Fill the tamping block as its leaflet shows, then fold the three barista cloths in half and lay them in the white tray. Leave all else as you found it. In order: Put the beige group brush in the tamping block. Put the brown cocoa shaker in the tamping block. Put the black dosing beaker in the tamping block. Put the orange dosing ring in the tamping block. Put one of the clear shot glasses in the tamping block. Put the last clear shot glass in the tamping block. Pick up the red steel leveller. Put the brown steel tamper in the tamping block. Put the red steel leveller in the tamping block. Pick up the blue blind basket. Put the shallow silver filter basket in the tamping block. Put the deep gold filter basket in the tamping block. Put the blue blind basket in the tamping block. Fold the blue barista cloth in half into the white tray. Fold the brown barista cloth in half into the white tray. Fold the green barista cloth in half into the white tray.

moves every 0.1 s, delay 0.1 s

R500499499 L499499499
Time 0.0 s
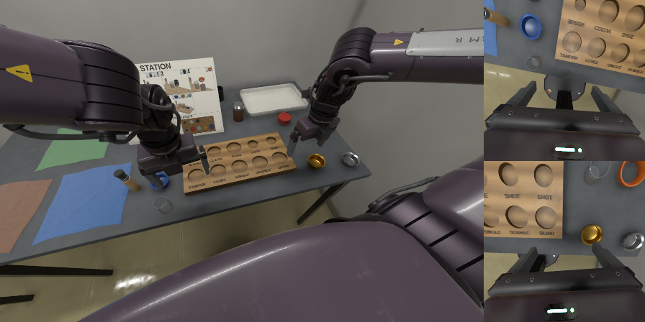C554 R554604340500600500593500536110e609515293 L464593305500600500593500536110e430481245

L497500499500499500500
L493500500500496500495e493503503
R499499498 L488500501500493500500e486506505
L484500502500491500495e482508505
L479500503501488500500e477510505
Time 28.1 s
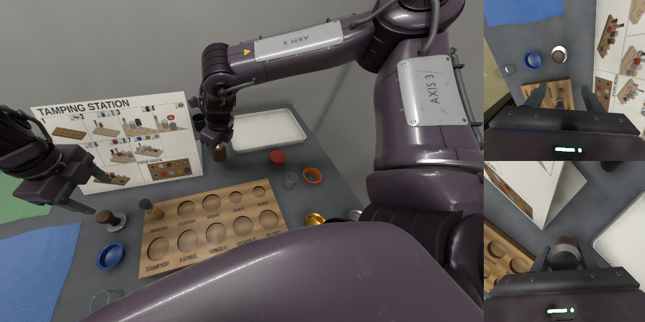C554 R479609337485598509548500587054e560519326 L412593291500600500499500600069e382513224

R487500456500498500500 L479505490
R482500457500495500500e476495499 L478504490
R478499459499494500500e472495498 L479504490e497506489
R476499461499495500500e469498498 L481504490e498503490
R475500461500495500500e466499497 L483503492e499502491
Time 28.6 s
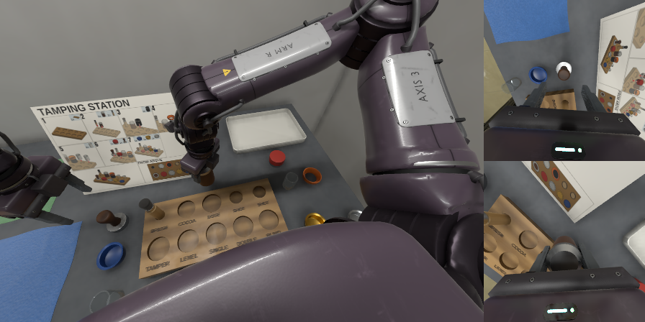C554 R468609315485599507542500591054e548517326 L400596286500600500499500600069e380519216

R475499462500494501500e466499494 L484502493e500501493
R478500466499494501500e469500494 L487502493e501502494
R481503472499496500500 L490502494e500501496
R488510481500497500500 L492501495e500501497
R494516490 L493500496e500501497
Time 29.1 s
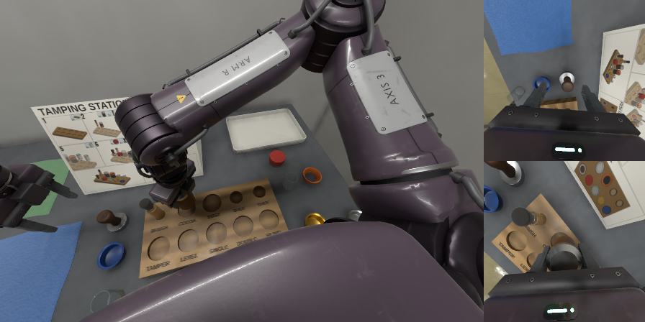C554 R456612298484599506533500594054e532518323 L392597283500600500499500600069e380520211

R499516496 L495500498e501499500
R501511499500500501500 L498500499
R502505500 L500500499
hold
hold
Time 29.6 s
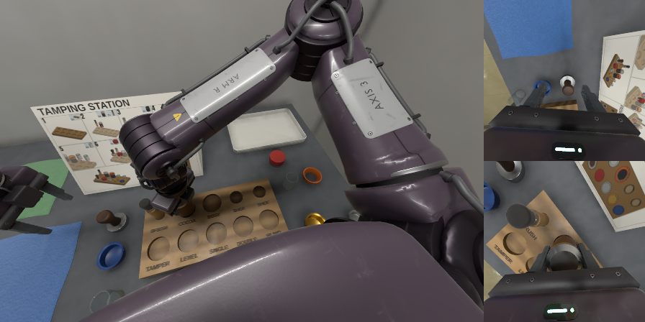C554 R456617297484598506533500594054e529521323 L391598282500600500499500600069e379520210

hold
hold
L503499499
L503498499
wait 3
R501502499
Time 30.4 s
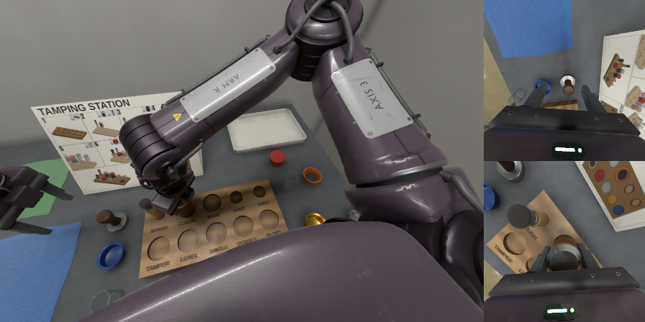C554 R456617297484598506533500594054e529520323 L391597282500600500499500600069e379520210

R501505499
R501507499
R501507499
R501506500
R501505500
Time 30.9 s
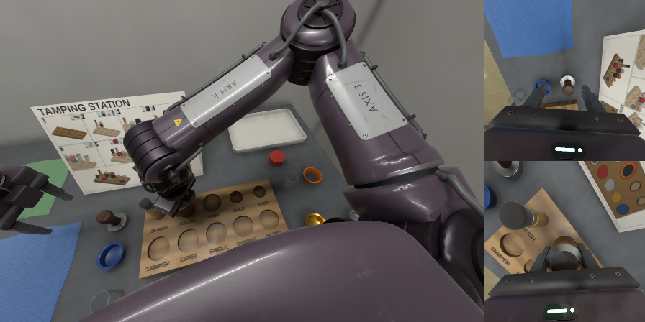C554 R456620297483598506533500594054e528523324 L391597282500600500499500600069e379520210

hold
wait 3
R502500499500500500516
hold
hold
hold
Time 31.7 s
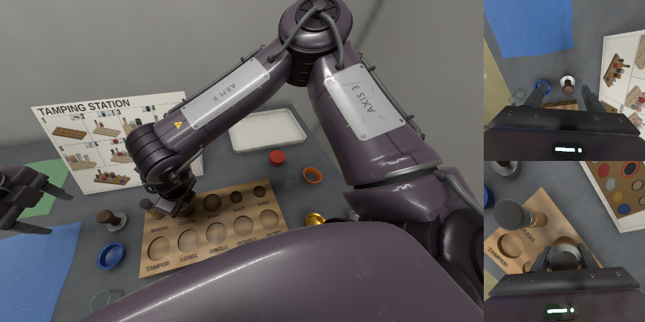C554 R456621297484598506533500594070e528523324 L391597282500600500499500600069e379520210

hold
hold
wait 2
R501493499
R502485499
R503476499
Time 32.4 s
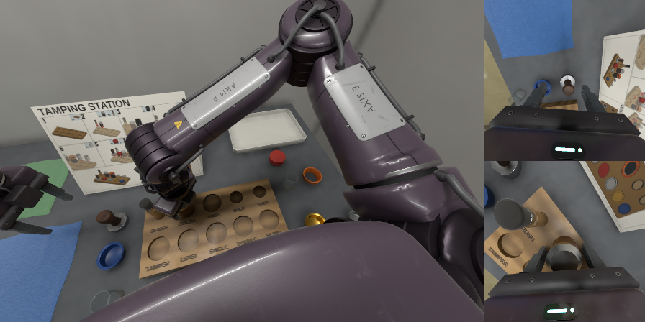C554 R456619297484598506533500594070e529522323 L391597282500600500499500600069e379520210

R503469500e509483496
R506464505e516480496
R511464512500501501500e523483498
R518476525501503502500
R525490536502503503503 L502499500
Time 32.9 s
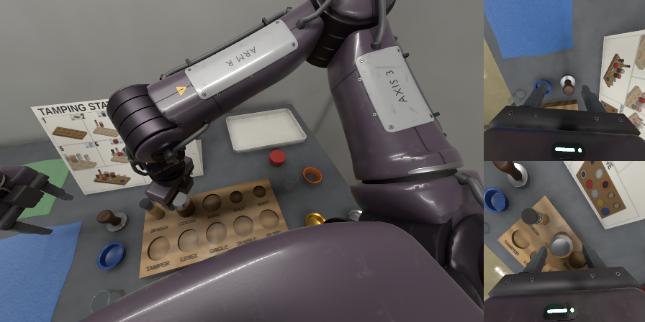C554 R459602301482598507534500594070e541513323 L391598282500600500499500600069e380520210

R528498541502503504500
R528500542502504504504
R527500541502504504500e540506501
R527499540502503504500
R528498540502503504500
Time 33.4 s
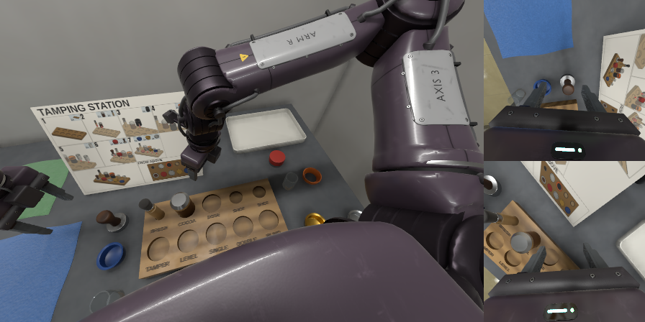C554 R474601324476596511541500591074e565517325 L391598282500600500499500600069e379520210

R528499541502504503503
R528500542502504503500
R527499541502504504500e529508493
R526499541502504504500
R523499542502504504503
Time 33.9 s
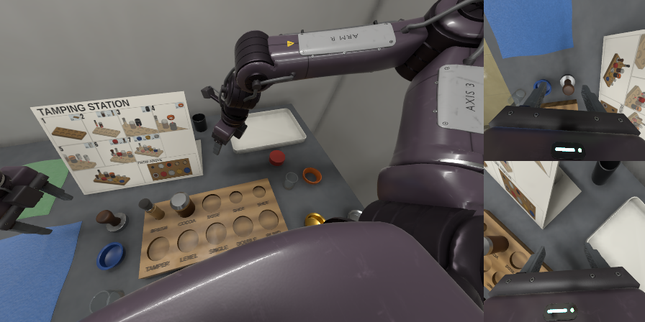C554 R488601347470594516547500588077e583523321 L391597282500600500499500600069e379520210

R518502545502504504500
R510504547503504505500
R498507547504503505500e491507507
R487508546504503506500e482504510
R478509542504502506500
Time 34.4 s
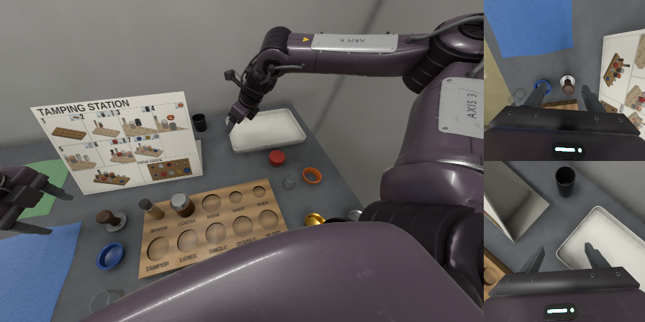C554 R492604374463590523552500585080e582527323 L391597282500600500499500600069e379520210

R472510538504502505503
R470510535504502505500
R471509533504502505500
R475507528503501505500
R480506522503501504500
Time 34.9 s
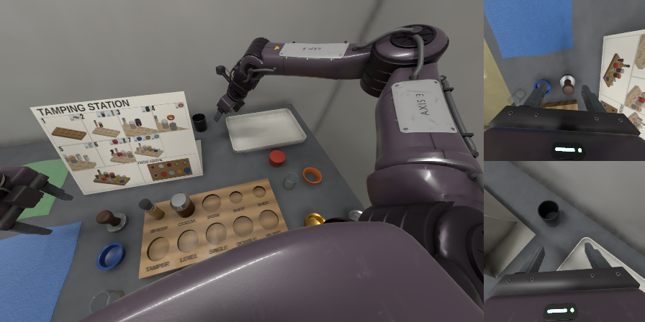C555 R478609394455585529555500583083e567534330 L391598282500600500499500600069e379520209

R486504515502501503500e481506504
R490501508
R495499503501500501500
hold
hold
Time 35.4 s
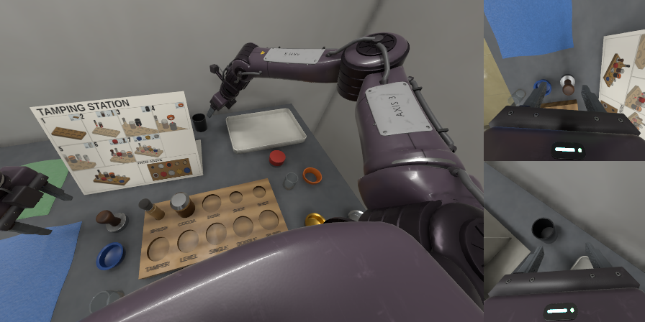C555 R472611401453582531556500583083e562535331 L391597282500600500499500600069e379520209

hold
R494500499
R487501499
R479501498
R473501498
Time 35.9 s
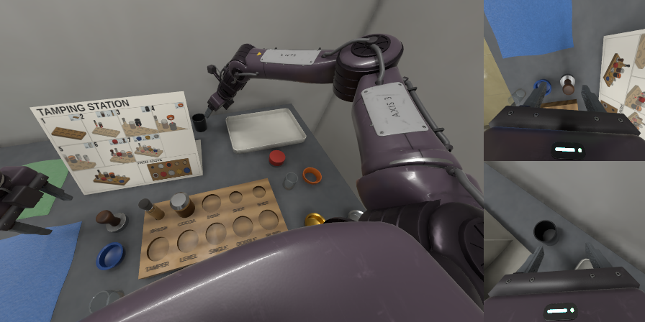C555 R468611401453582532556500583083e556536332 L391597282500600500499500600069e379520209

R470502498
R470502499
R473507499
R479512499
R488517499
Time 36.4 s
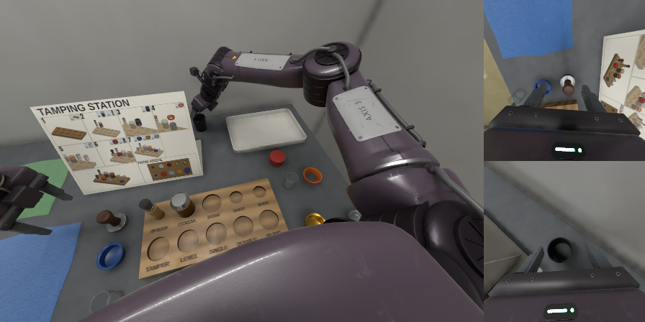C554 R452615401453582531556500583083e541541331 L391597282500600500499500600069e379520209

R495520500e487513499
R499523500e489512499
R500521501
R500518500
R500511500
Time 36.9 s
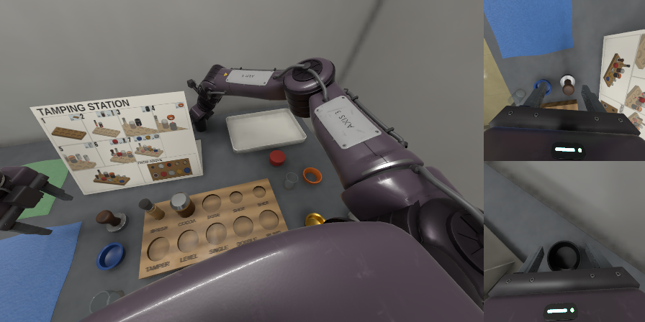C555 R449626401453582531556500583083e536547331 L391597282500600500499500600069e379520209

R501506499
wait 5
R502499499
hold
hold
hold
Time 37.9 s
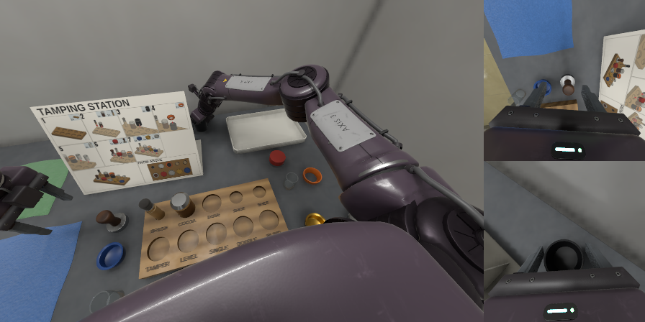C555 R449629401453582532556500583083e536548331 L391597282500600500499500600069e379520209

R502499499500500500496
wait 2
R501499499500501500496
hold
R501499499500500501496
hold
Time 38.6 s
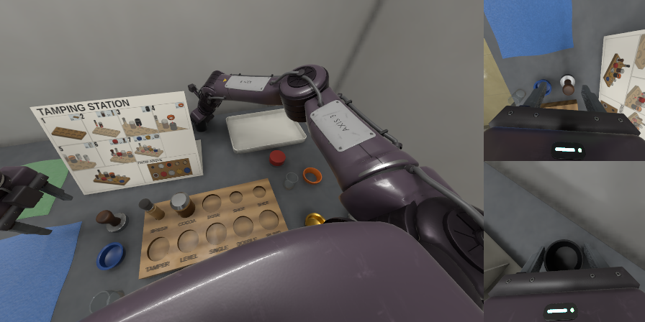C555 R448629401453582532557500583072e536548331 L391597282500600500499500600069e379520209

R502499498500500500496
hold
R502499499501500500496
hold
R502499500500500500496
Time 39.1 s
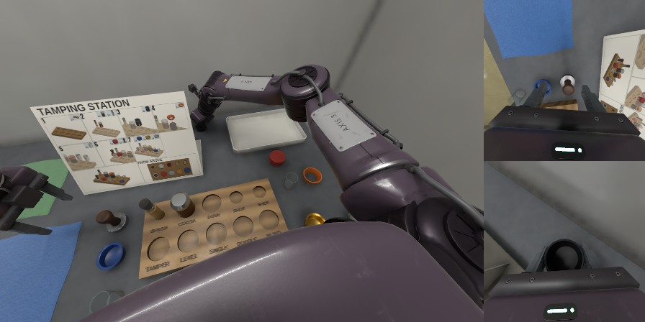C554 R449629401453582532556500583064e537548331 L391597282500600500499500600069e379520209

hold
R501499499500500500496
hold
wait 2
R501499499500500500496
hold
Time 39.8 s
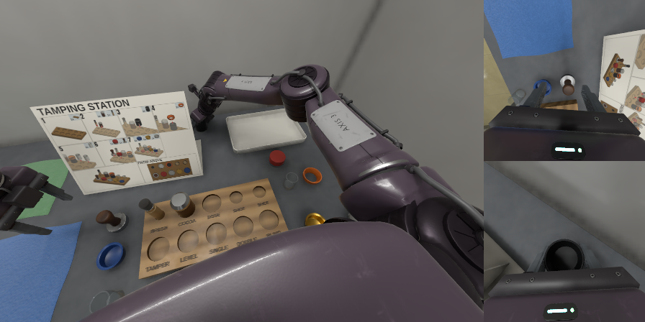C555 R448629401453582532556500583059e536548331 L391597282500600500499500600069e379520209

hold
R502493498
R503486498
R506479498
R510477498
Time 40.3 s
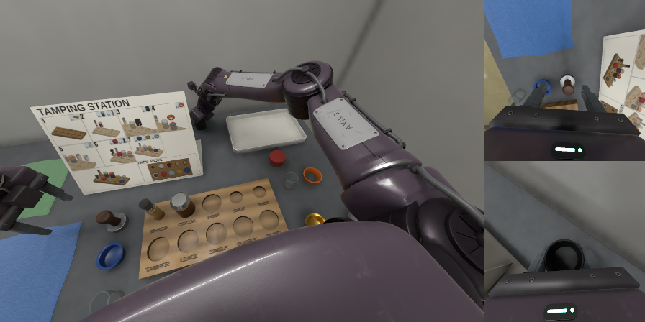C555 R449624401453582532556500583059e538545331 L391597282500600500499500600069e379520209

R521481499
R531486499
R540489498e536488501
R544490495e540489499
R540490483500496500500e543490496
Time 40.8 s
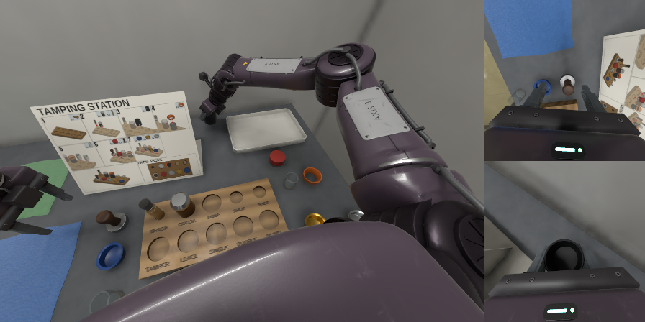C555 R467616400453582532556500583059e557538332 L391597282500600500499500600069e379520209

R533491470500493500500e543491493
R524493460499492500500e536493492
R515494455499490500500e531494491
R510495455500490500500e526496491
R509495457500491500500e523497491
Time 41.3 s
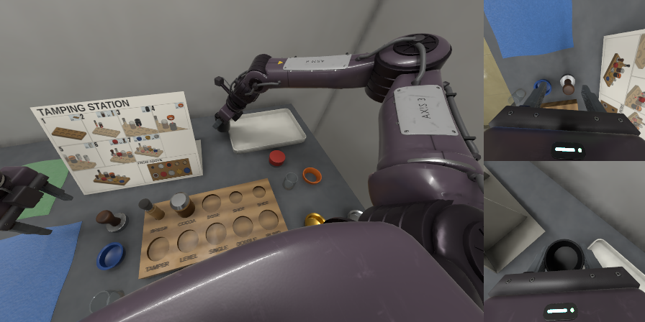C554 R478612379448582525543500590059e578534327 L391597282500600500499500600069e379520210

R508496463499492500500e516498493
R506497471499494500500
R504498479500495500500
R503498486500497500500
R502499493
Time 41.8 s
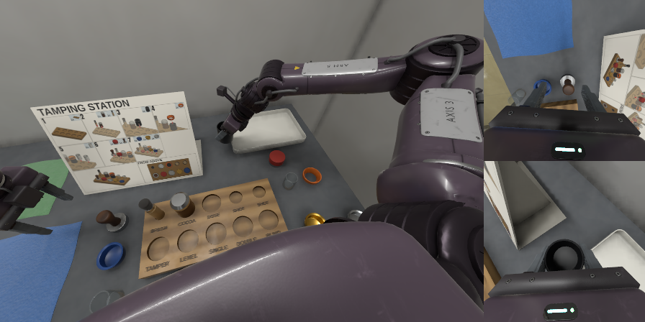C554 R481611365446582519533500594059e586534323 L391598282500600500499500600069e379520210

R501499498
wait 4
R501500499
Re497497502 L500500498e499497503
Re496494502 Le498494504
Re496493503 Le498492504
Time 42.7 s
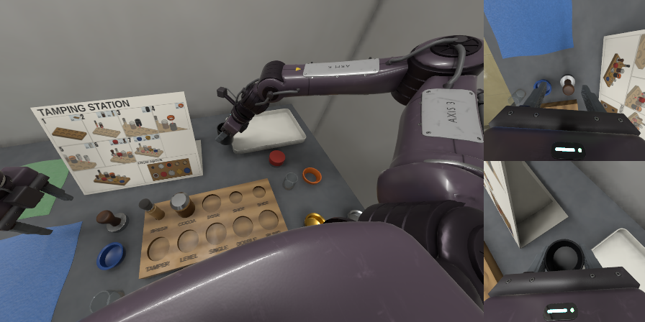C554 R481613365446582519533500594059e586534324 L391599282500600500499500600069e378521210

Re496493503 Le498491505
Re496491503 Le498490505
Re495490504 Le498488506
Re495489504 Le497487506
Re494489504 Le497486506
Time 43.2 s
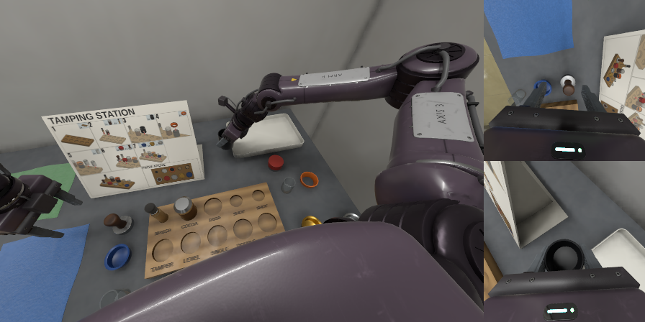C554 R481621365446582519533500594059e584537325 L391608282500600500499500600069e377524211

Re494489504 Le498486507
Re494489504 Le498486507
Re494489504 Le498486507
Re494490503 L501499499500500500500e499486507
Re494491503 Le499487507
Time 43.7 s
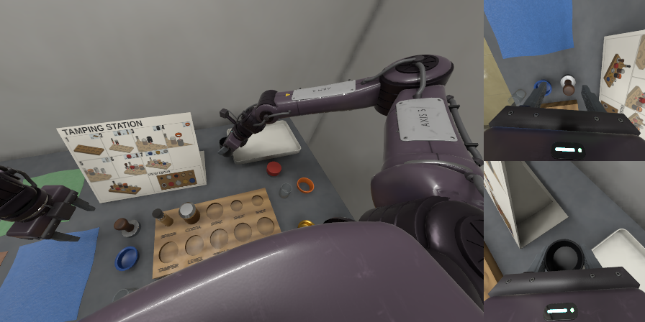C554 R481633365446582519533500594059e582542327 L391619282500600500499500600069e376528213

Re495493503 Le499488506
Re495494503 L501498499e499489506
R501498499 Le499492504
L501498499
hold
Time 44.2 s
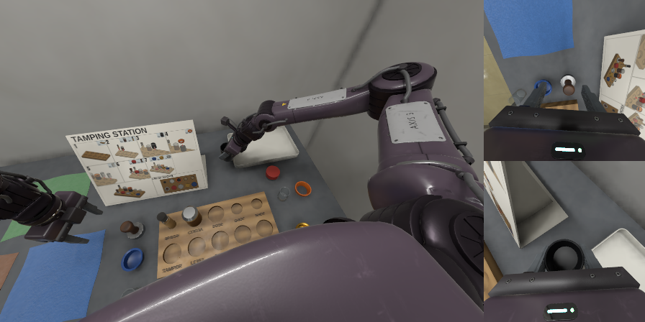C554 R481640364446582519533500594059e581546327 L391626282500600500499500600069e375531214

hold
hold
hold
B499500499
B490499495
B476499487
